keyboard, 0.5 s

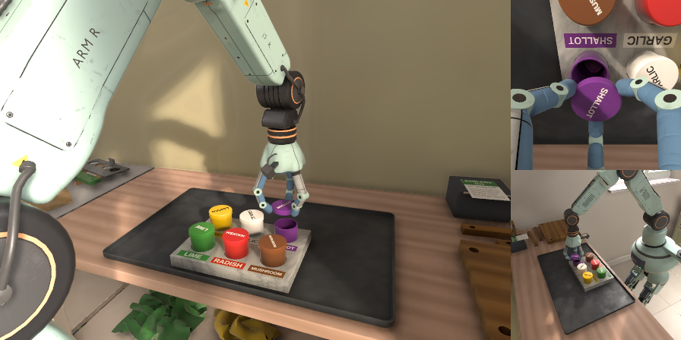R 47 325 637, 1 100 1, -61 0 79, 49, tips 0 -31 146, 28 16 146, -29 17 147. Base. Camera 1267, -2 35 94, 100 5 0

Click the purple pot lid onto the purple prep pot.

> d2 f5 s13 x15
